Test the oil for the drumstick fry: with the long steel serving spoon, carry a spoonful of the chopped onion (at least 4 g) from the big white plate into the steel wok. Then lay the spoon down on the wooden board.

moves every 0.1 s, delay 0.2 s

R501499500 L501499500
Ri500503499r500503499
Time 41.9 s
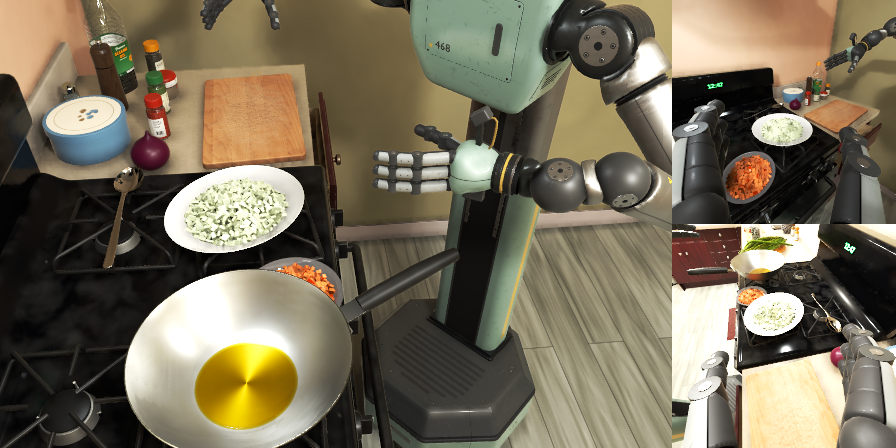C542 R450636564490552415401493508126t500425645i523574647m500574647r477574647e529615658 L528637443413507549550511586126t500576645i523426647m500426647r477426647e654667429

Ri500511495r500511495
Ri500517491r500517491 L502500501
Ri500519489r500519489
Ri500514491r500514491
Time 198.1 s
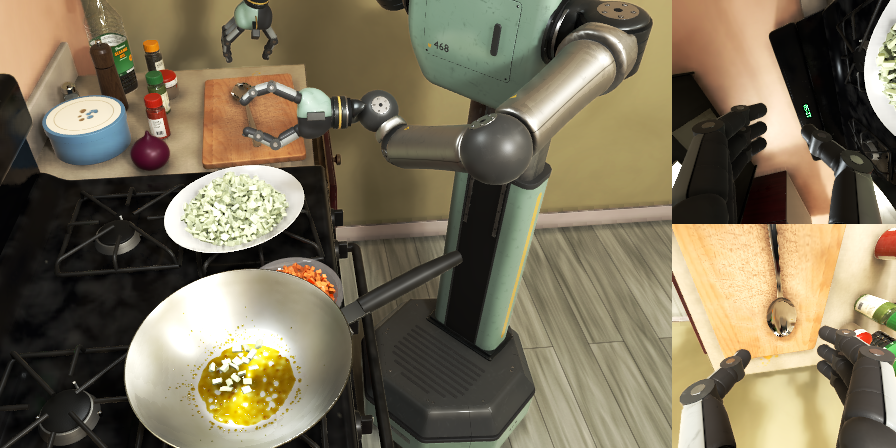C542 R444677609474595516406478475078t500451645i523547646m500547647r477547647e510576645 L463648487400497491501591458040t500529645i523472647m500472647r477472647e559626426

hold
hold
hold
R502499500
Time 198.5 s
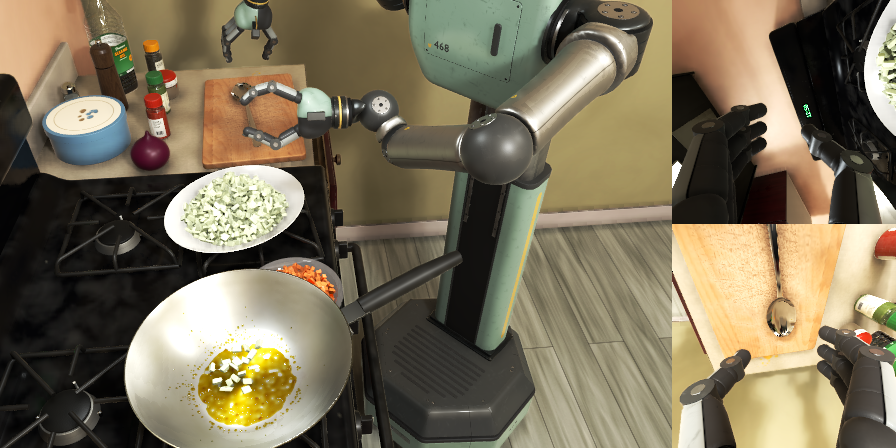C542 R444677609474595516406478475078t500451645i523547646m500547647r477547647e510576645 L463648487400497491501591458040t500529645i523472647m500472647r477472647e559626426

hold
hold
hold
hold
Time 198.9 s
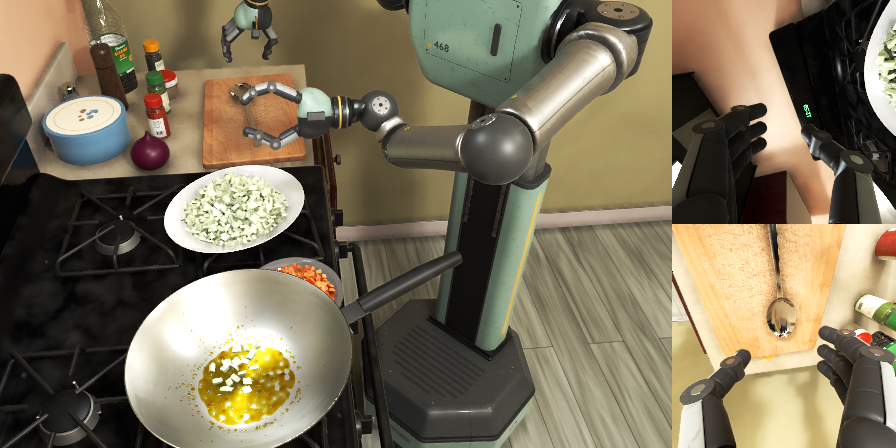C542 R444677609474595516406478475078t500451645i523547646m500547647r477547647e510576645 L463648487400497491501591458040t500529645i523472647m500472647r477472647e559626426

hold
hold
hold
hold
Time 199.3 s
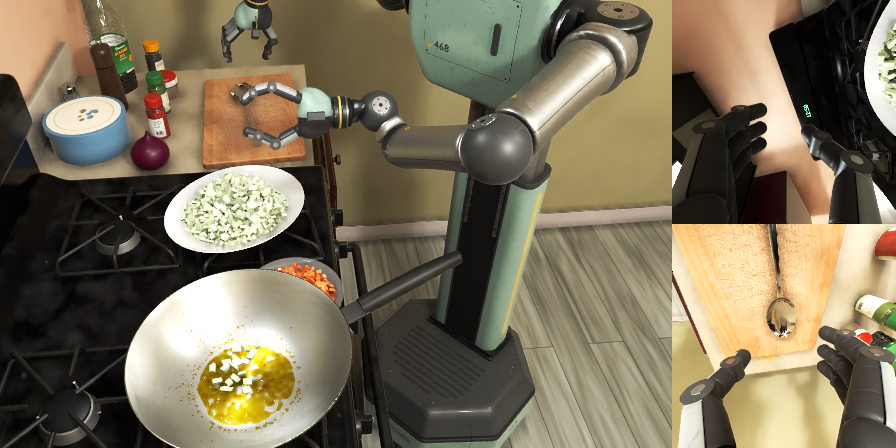C542 R444677609474595516406478475078t500451645i523547646m500547647r477547647e510576645 L463648487400497491501591458040t500529645i523472647m500472647r477472647e559626426

hold
hold
hold
hold
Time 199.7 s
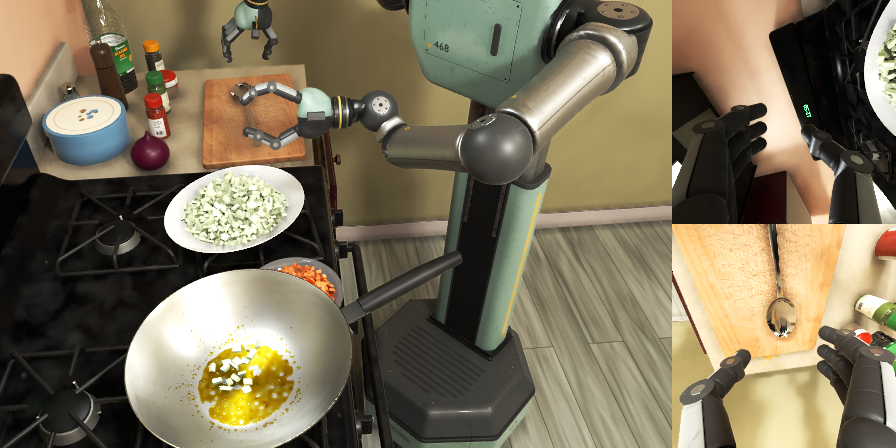C542 R444677609474595516406478475078t500451645i523547646m500547647r477547647e510576645 L463648487400497491501591458040t500529645i523472647m500472647r477472647e559626426

hold
hold
hold
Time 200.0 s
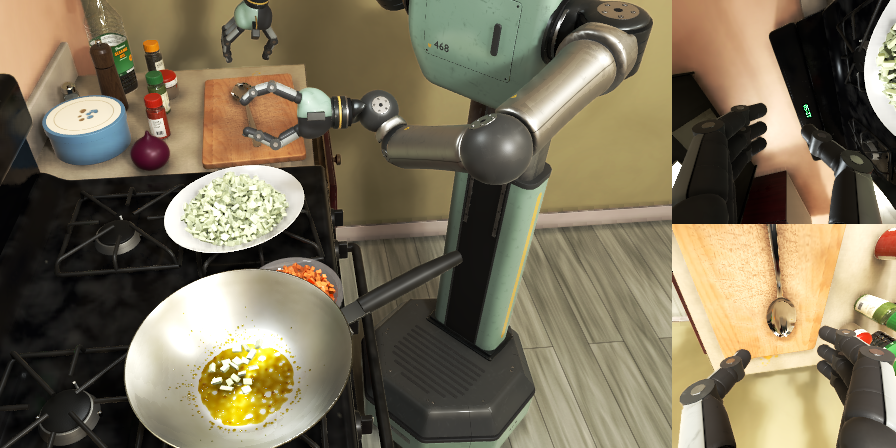C542 R444677609474595516406478475078t500451645i523547646m500547647r477547647e510576645 L463648487400497491501591458040t500529645i523472647m500472647r477472647e559626426

hold
hold
hold
hold
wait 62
done
